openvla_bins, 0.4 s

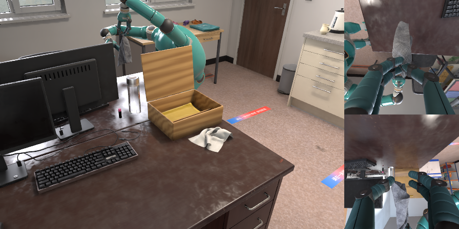R -419 -448 1975, 46 82 -33, 83 -28 48, 29, tips 0 -24 146, 12 23 147, -12 23 147. L -322 -541 1743, -15 73 67, -83 28 -49, 0, tips 0 8 145, 12 -3 146, -12 -3 147. Base. Camera 810, 1 -86 -51

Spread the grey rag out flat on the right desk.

128 128 128 128 128 128 59 128 128 128 128 128 128 128 128 128 128 128 128 128 128 128 0 128 128 128 128 128 128 128 128 128 128 128 128
